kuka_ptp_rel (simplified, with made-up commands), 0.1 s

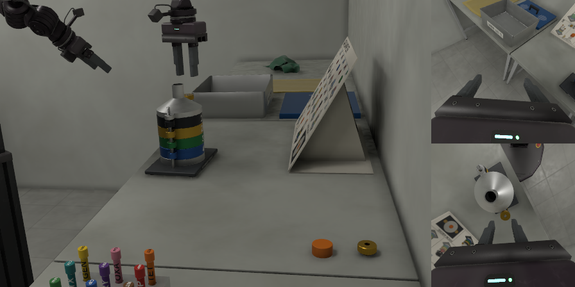R joints 88 37 -107 113 -74 -9 157, 394 -126 225, 0 -1 -100, -13 99 -1, 37. L joints -17 87 -46 134 22 -37 -115, 376 257 211, 70 -12 -70, -17 -99 0, 95. Torso joints 904. Base. Camera -447 -1127 438, 65 70 -30, 72 -69 -5

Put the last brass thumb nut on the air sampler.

R: PTP_REL {A1 2.13, A2 4.02, A3 -1.97, A4 2.51, A5 0.69, A6 0.30, A7 -3.19}
L: PTP_REL {A1 0.04, A2 0.00, A3 0.04, A4 0.10, A5 -0.07, A6 -0.13, A7 0.01}
